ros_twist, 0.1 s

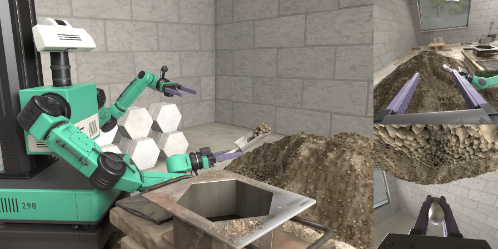R 654 71 282, 96 25 13, -25 97 1, 21. L 454 340 473, 77 -61 -17, -62 -79 0, 80. Camera 580 -1072 633, -9 97 -21, 100 9 -3

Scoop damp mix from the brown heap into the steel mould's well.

right_twist: {linear: {x: -0.011, y: 0.001, z: 0.070}, angular: {x: 0.07, y: -0.27, z: 0.00}}
right_gripper: {position: 0.000}
left_twist: {linear: {x: 0.000, y: 0.000, z: 0.000}, angular: {x: 0.00, y: 0.00, z: 0.00}}
left_gripper: {position: 0.080}
